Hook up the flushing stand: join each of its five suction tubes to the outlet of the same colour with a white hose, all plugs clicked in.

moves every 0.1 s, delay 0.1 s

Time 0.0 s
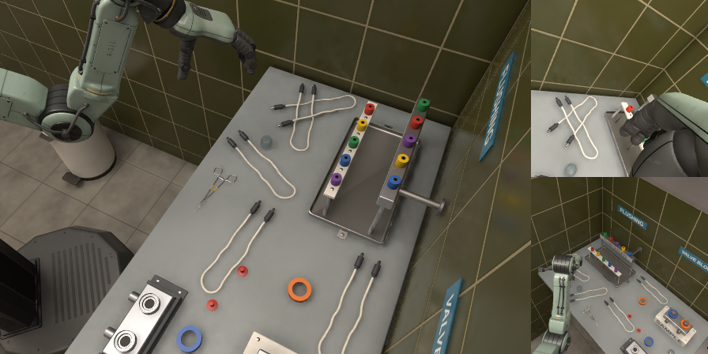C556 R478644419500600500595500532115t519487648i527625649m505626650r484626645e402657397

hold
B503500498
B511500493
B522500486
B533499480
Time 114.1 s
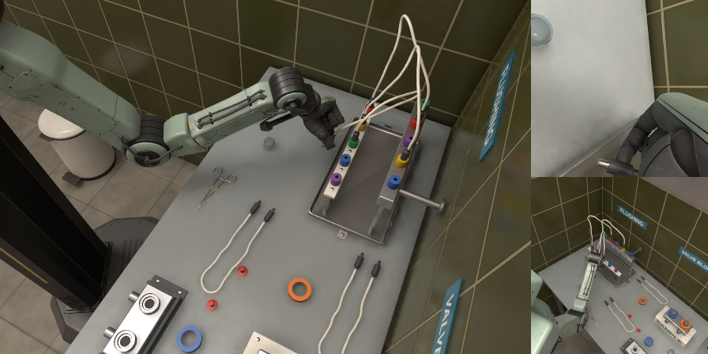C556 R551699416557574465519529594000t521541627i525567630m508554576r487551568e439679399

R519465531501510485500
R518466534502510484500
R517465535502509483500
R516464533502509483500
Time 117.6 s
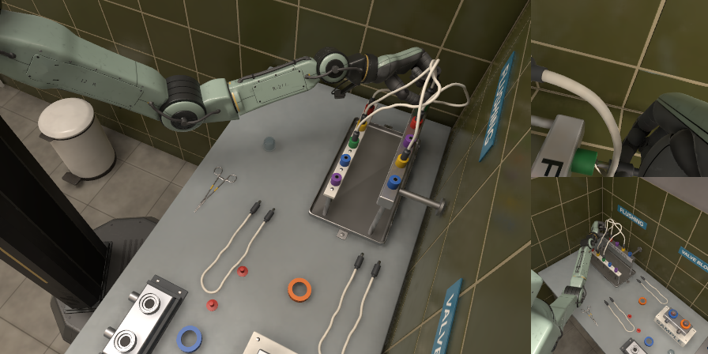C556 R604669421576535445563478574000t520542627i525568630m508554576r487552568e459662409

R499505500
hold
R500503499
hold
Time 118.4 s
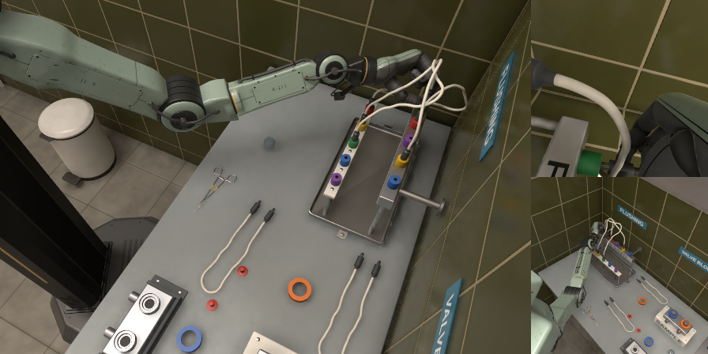C556 R604671421577534446563478575000t519543626i525568630m508554576r487552568e459662409

R499516496
R498517495
R498520493499500501500
R498521492
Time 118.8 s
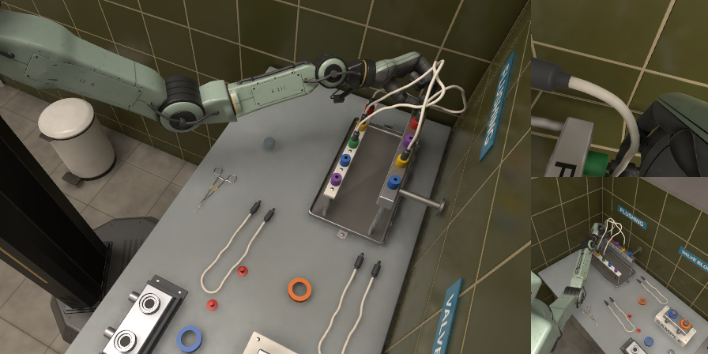C556 R604673421577534446563477575000t516544625i525569631m508554576r487552568e458663408

R497522492t510525487i507470478
R498519493
hold
hold
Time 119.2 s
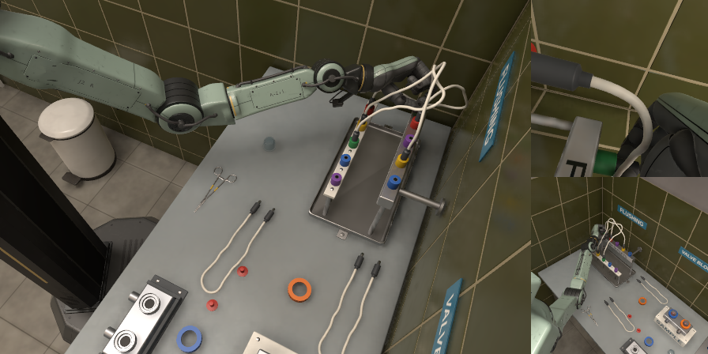C556 R604674420577533446562476575000t516547624i524571632m508554576r487552568e458663408

R500519493
R501519493
R502519492
hold
R503520492
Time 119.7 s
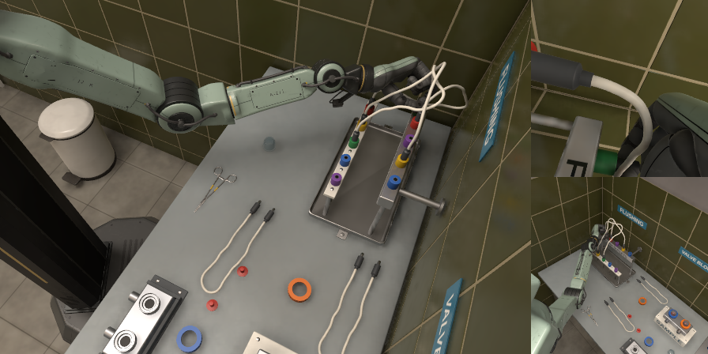C556 R604675420577533446562476575000t516548622i524571632m508554576r487552568e458663407

Rt510520491i508467476
R501518495
hold
hold
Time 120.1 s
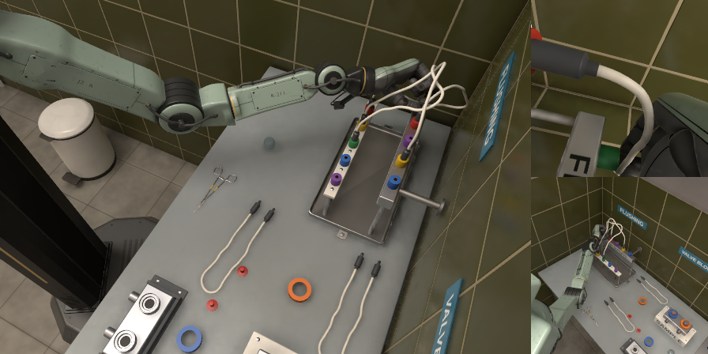C556 R604675419577533446562477575000t516549621i524569633m508555575r487552568e459662407

hold
hold
R500509502t509517494i507472479m500499502
R499501507t507505501i503485489m500500503r500498504
R499500508t504492506i500501496m500497509r500497509
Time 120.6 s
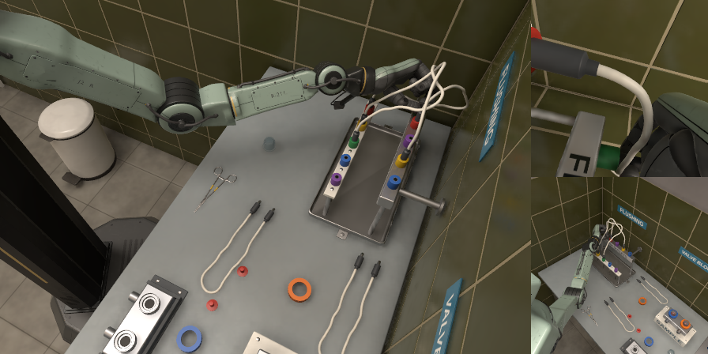C556 R605675419577534445563478574000t517549622i524569633m508554576r487552568e459663408

Rt504488507i500508498m500499512r500499508
R498500506t505488506i499509498m500499512r500499508
Rt505490503i499507499m500501508r500499507
Ri500502500r500499504
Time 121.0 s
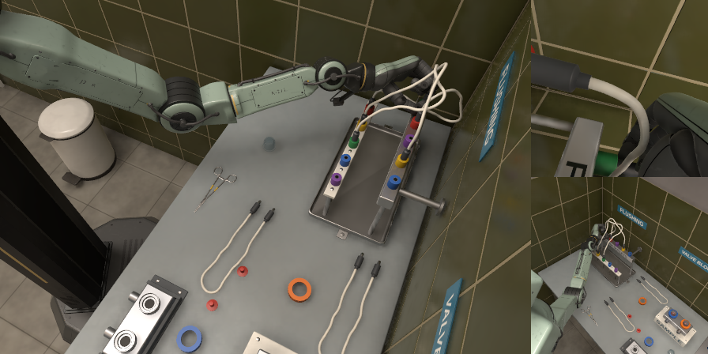C556 R604674421577534445563478575009t521536629i523577631m508552589r487549578e458663409

R500501498t503496501m500501501r500500501
R500501498t501499500i500499500r500500499
Ri500499500
Rt500501500m499500500r500500499
